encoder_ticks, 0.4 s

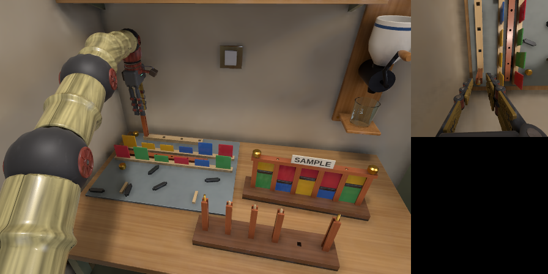R joints -44 65 3 31 0 79 -76, 647 604 988, 3 4 -100, -86 -51 -5, 34. Torso joints 217. Base. Camera 119 -228 1490, 61 55 -57, 66 -75 -2
1543,2788,2077,2395,2050,2942,1181,34,217,0,0,2048

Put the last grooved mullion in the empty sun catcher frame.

1543,2827,2073,2374,2050,2944,1180,9,217,0,0,2048
